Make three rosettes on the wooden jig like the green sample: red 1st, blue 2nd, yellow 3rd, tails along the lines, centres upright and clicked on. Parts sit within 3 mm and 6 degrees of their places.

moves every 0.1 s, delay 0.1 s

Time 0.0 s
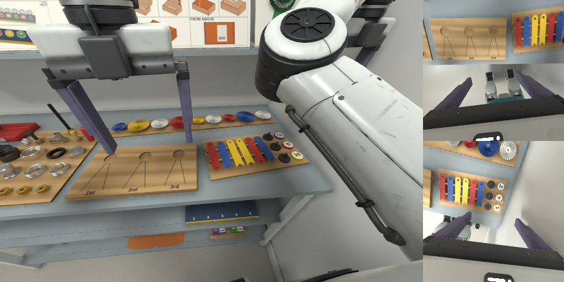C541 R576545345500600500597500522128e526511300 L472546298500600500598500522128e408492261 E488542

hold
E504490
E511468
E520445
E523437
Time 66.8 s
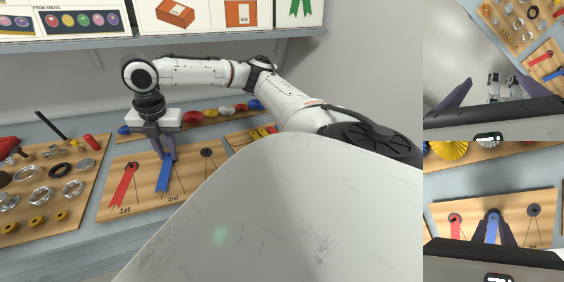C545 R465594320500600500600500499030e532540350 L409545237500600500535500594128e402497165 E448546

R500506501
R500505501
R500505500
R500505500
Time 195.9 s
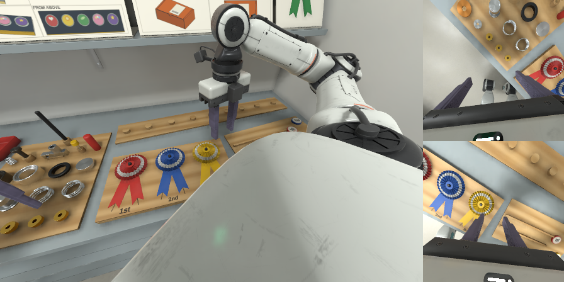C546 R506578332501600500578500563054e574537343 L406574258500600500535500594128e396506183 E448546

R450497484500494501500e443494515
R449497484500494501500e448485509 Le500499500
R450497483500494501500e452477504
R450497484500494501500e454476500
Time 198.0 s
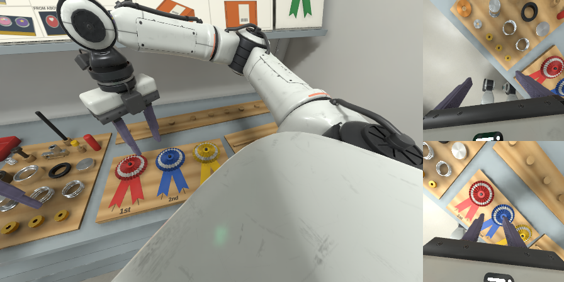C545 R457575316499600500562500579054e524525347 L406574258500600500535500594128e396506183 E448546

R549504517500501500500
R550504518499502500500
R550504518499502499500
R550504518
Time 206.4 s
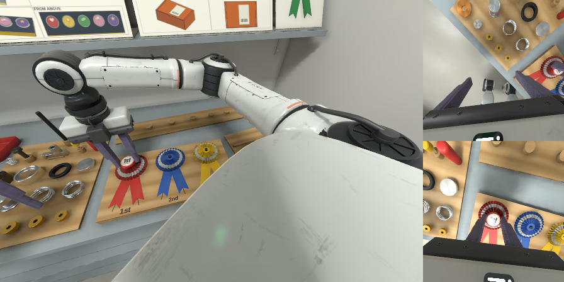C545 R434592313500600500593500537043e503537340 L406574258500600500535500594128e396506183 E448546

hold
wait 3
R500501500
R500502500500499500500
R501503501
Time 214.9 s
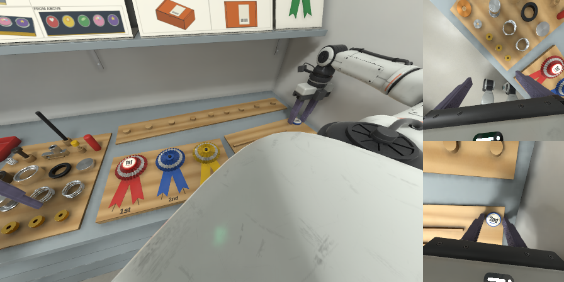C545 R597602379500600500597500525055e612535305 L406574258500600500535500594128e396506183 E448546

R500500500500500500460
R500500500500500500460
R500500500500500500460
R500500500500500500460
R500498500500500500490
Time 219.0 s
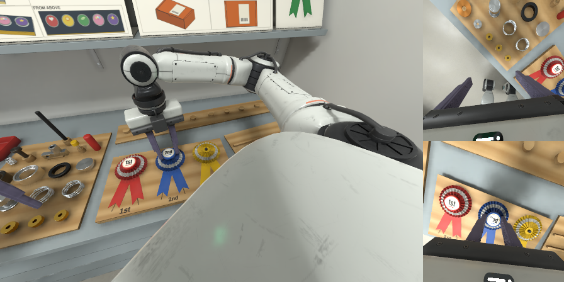C545 R464592322500600500588500547043e533538350 L406574258500600500535500594128e396506183 E448546

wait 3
R500501500
R500502500
R500503500
R500505500
R500506500
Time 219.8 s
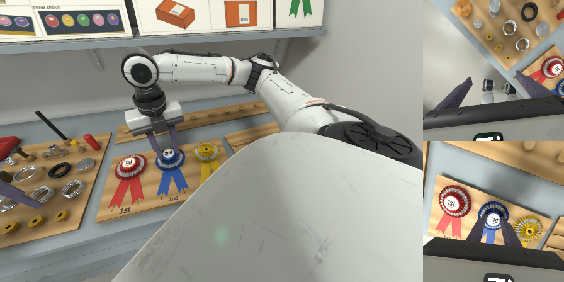C545 R464592322500600500588500547043e533539350 L406574258500600500535500594128e396506183 E448546

R501504500
hold
hold
R500501500
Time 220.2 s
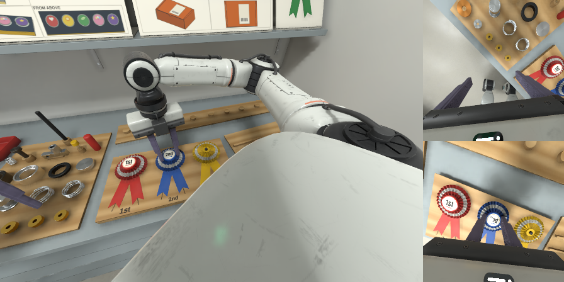C545 R465594322500600500588500547043e533540350 L406574258500600500535500594128e396506183 E448546

R500503500
R500506500
R500508500
R500510500
R500511500
R500512501
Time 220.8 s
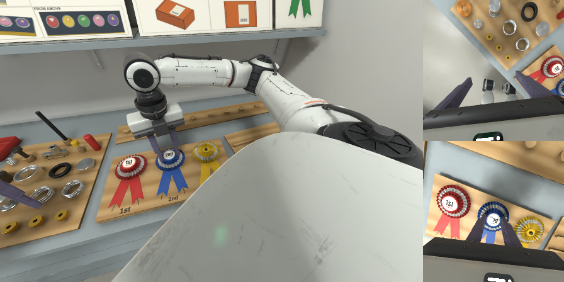C545 R464595322500600500588500547043e533540350 L406574258500600500535500594128e396506183 E448546

hold
R500511501
R500507500
R500503500
R500500500
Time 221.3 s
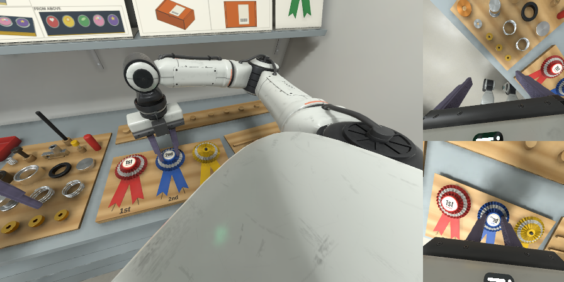C545 R464594322500600500588500547043e533540350 L406574258500600500535500594128e396506183 E448546

R500498500
R500497500
hold
hold
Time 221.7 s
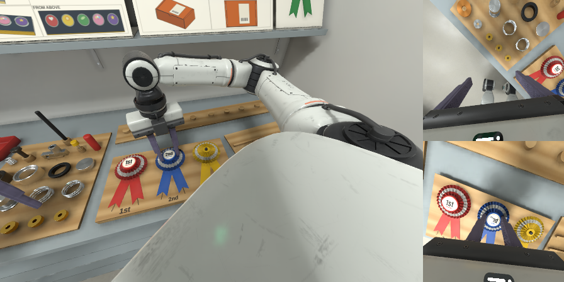C545 R465594322500600500588500547043e533540350 L406574258500600500535500594128e396506183 E448546

hold
R500502500
R500503500500500500512
hold
hold
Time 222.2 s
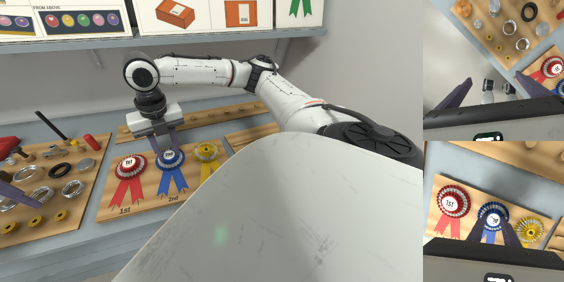C545 R464594322500600500588500547043e533540350 L406574258500600500535500594128e396506183 E448546

hold
hold
hold
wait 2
R500499500
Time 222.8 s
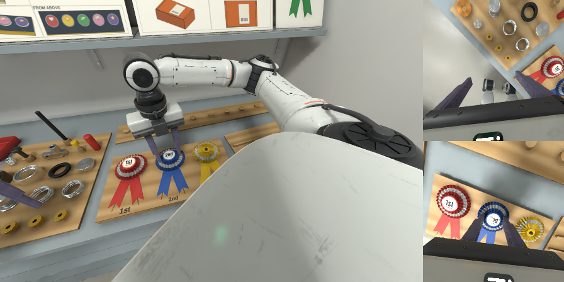C545 R464594322500600500588500547055e533540350 L406574258500600500535500594128e396506183 E448546

R501493501
R505487501
R519487503500503500500
R533490506500507500500
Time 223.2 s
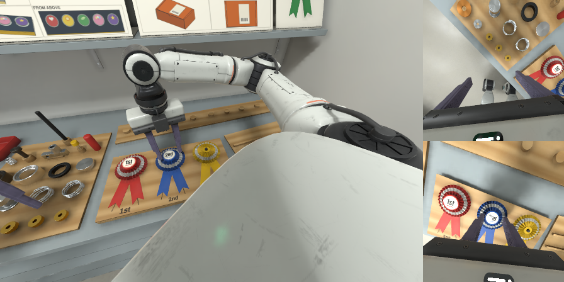C545 R466591322500600500589500546055e534539350 L406574258500600500535500594128e396506183 E448546

R544494509500510500500
R550498510500512500500
R553500509499513499500
R553500509499514499500
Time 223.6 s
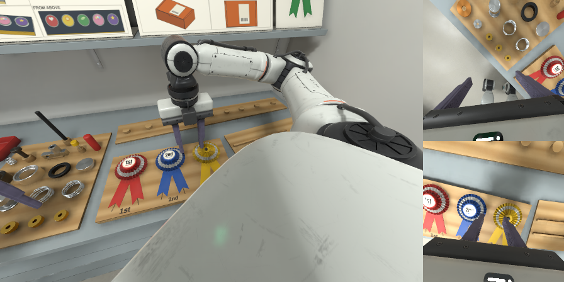C545 R486588326499600500595501531055e553538350 L406574258500600500535500594128e396506183 E448546

R553500510500514499500
R553501510500514499500
R553501510500513499500
R553500510500513499500
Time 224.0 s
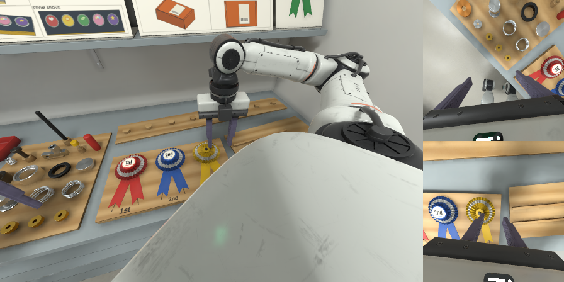C545 R509589330499600500599501511055e580536340 L406574258501600500535500594128e396506183 E448546

R553500510499513499500e550498456
R553500510499514499500
R553500510500514499500
R553500510501513499500
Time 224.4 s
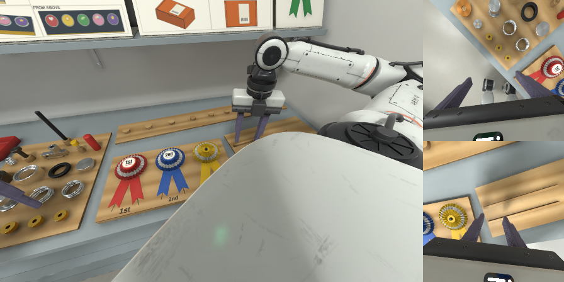C546 R533588335499600499599501490055e603534320 L406574258501600500535500594128e396506183 E448546

R552500510500513499500e526502451
R552500510500514499500e519496453
R553500510500514499500e514489455
R553499510500513499500
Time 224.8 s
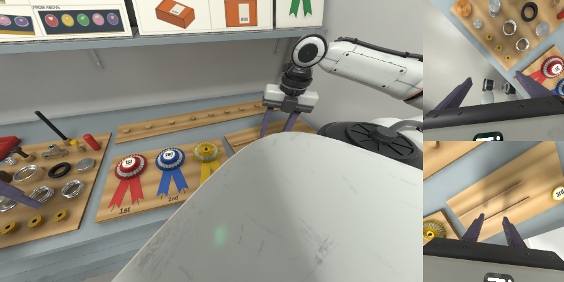C546 R556588340499600500595501470055e615533298 L406573258500600500535500594128e396506183 E448546

R553500510500513499500
R553500510500514499500
R553500510501514499500e502500478
R552500510501513499500e502503482
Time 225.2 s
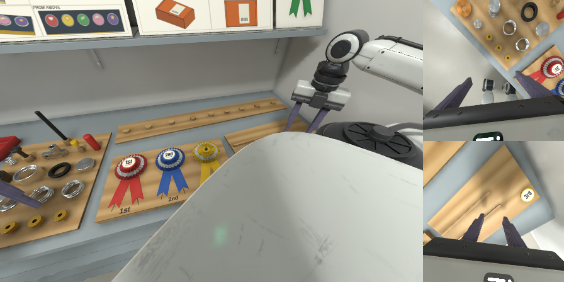C545 R579588344499600499587500451055e618531282 L406574258500600500535500594128e396506183 E448546

R552502510500513499500e501501488
R550505510500513499500e500499494
R541511508500511499500e500502497
R531516506500509499500e500504499
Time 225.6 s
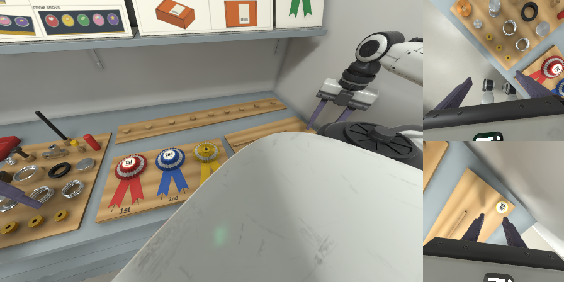C545 R601590348499600499576500435055e619532276 L406574258500600500535500594128e396506183 E448546

R518516504500506499500e500504500
R508513502501503499500e500503500
R502509501e500502500
R500506500e500502501
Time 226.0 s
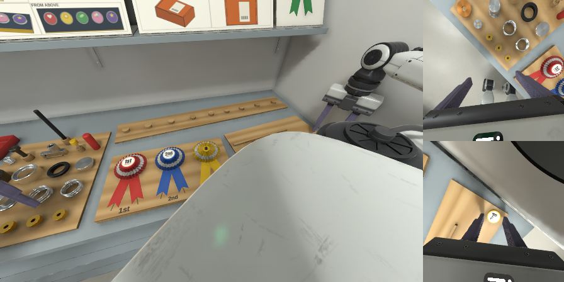C546 R608595350500600500571500429055e619533276 L406572258500600500535500594128e397505183 E448546

Re500501501
hold
hold
hold
hold
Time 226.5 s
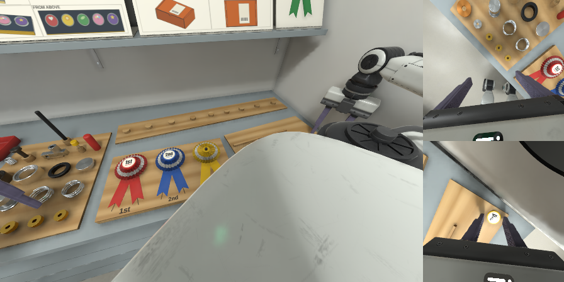C545 R608597350500600500571500429055e619534275 L406573258500600500535500594128e396506183 E448546

R500506500
R500511500
R500510500
R500506500
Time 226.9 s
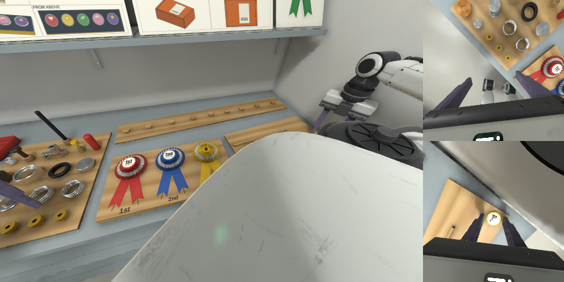C545 R608600350500600500571500429055e619534275 L406573258500600500535500594128e396506183 E448546

R500503500
hold
hold
R500500500500501500460
R500500500500501500460
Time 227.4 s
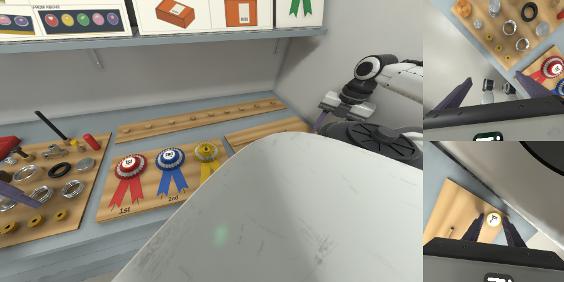C545 R608601350500600500571500429055e619535275 L406573258500600500535500594128e396506183 E448546

R500500500500500500460
R500500500500500500460
R500500500500500500490
R500500500500500500490
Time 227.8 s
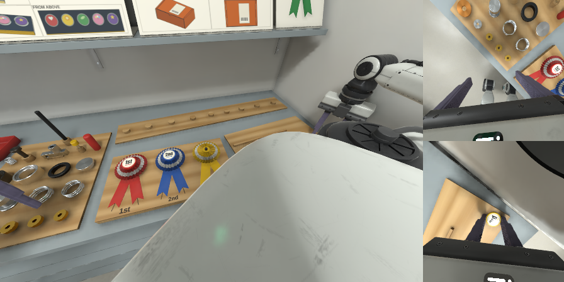C545 R608601350500600500570500429043e619535275 L406573258500600500535500594128e396506183 E448546

R500498500500500500490
R500490500
R498482500
R492476499
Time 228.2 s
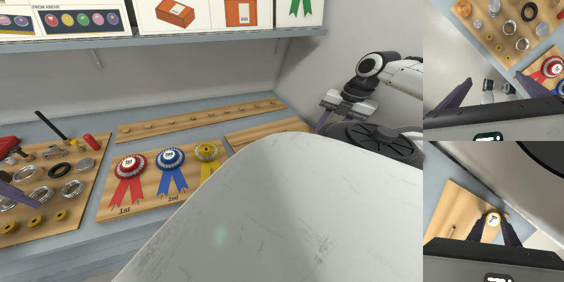C546 R608598350500600500570500429043e619534275 L406573258500600500535500594128e396506183 E448546

R484474498500501500500e500495502
R472480495500502500500
R463488494499503500500
R455494492499503500500
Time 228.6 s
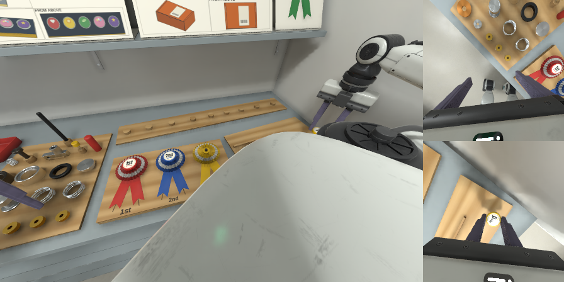C545 R599590348500600501568500427043e619533276 L406575258500600500535500594128e396506183 E448546

R450498491500503501500
R449500491500503501500
R448500492500503501500e497500522
R448500492500503501500e496501526
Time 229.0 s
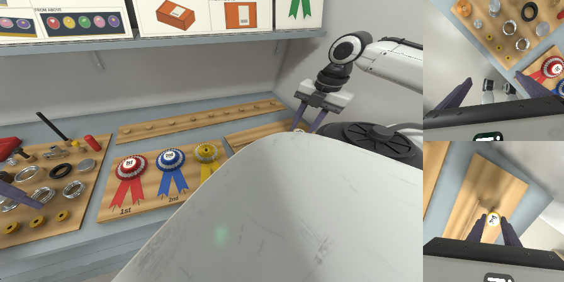C545 R577589344501600500565500424043e618530281 L406574258500600500535500594128e396506183 E448546

R449501491499504501500e494500531
R449500491499504501500e492498535
R448500492500503501500e488499540
R448500492500503501500e485501543
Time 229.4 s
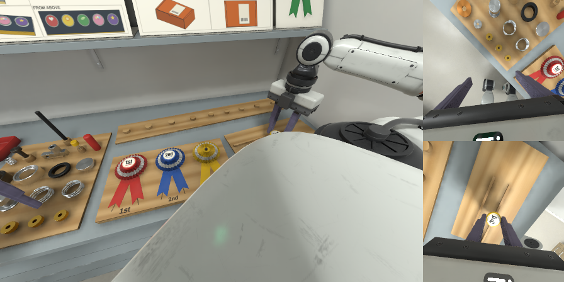C545 R555588340501600500561499420043e615529295 L406574258500600500535500594128e396506183 E448546

R449500492500503501500
R449500491500503501500
R448500491500503501500
R448500491500504501500
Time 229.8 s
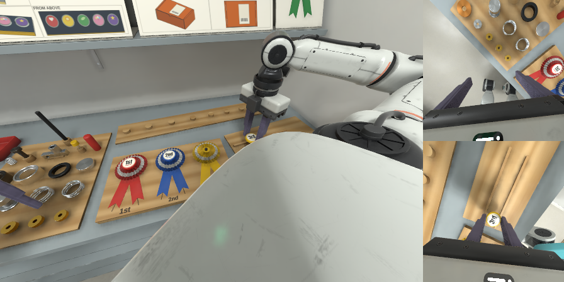C545 R532588336501600500557500418043e606530315 L406574258500600500535500594128e396506183 E448546

R449501492500504501500
R449501492500503501500
R449500492500503501500
R456501492500503500500
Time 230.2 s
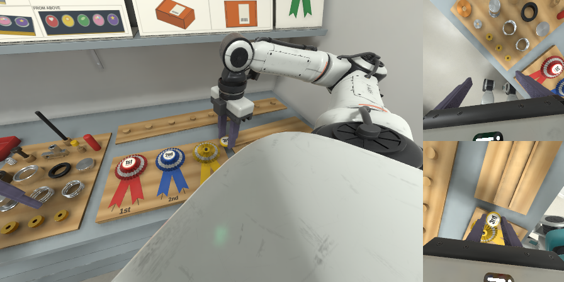C545 R510589332500600500553500415043e586535336 L406574258500600500535500594128e396506183 E448546

R464503493500502500500
R476505496500501501500
R486506498
R494505499
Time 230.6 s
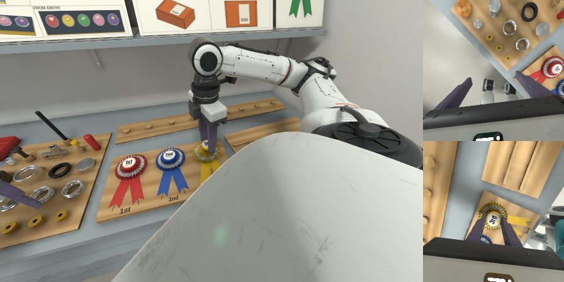C545 R496590330501600500550499414043e567540346 L406574258500600500535500594128e396506183 E448546

R498504500
hold
R500501500
R500501500
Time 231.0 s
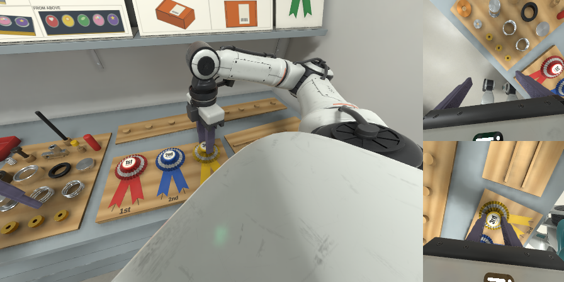C545 R495592330500600500550500414043e566541346 L406574258500600500535500594128e396506183 E448546

hold
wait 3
R500501500
R501502500
R501503499
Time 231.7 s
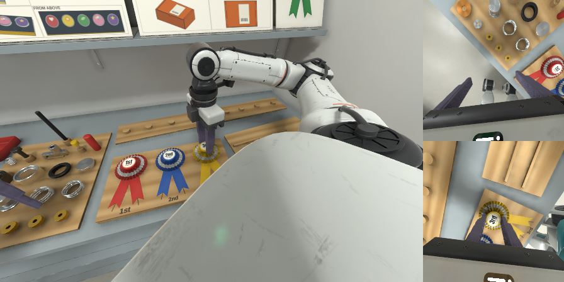C545 R495592330500600500550500414043e566541346 L406574258500600500535500594128e396506183 E448546

R500504499
R500505500500501500500
R500505500
hold
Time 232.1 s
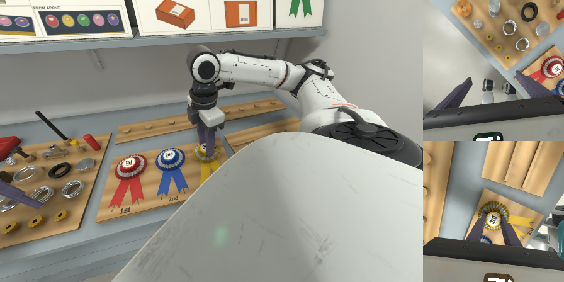C545 R495594330500600500550500413043e567541346 L406574258500600500535500594128e396506183 E448546

hold
R500504500
R500507500
R500509500
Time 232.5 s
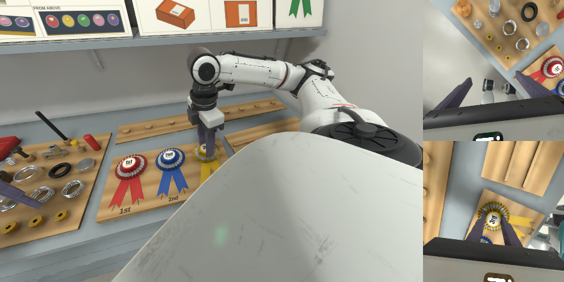C545 R495594330500600500550500413043e567542346 L406574258500600500535500594128e396506183 E448546

R501511500
R501511500
R501512500
hold
